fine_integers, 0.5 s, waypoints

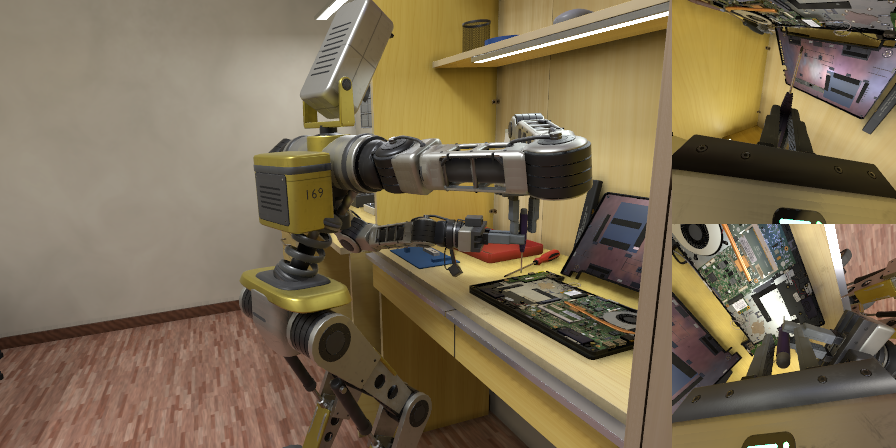R 295 -343 164, 0 0 -100, -84 54 0, 28. L 292 -336 140, 46 -89 0, 89 46 0, 13. Base. Camera -572 -837 399, 58 78 -22, 80 -60 -5
29477,-34280,16413,15025,-27565,35,2837,29216,-33589,13961,8532,13964,-8526,1301,0,0,0

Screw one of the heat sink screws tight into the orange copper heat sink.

29484,-34281,16440,15026,-27570,36,36,29171,-33550,13987,8530,13965,-8528,19,22,-4,-2
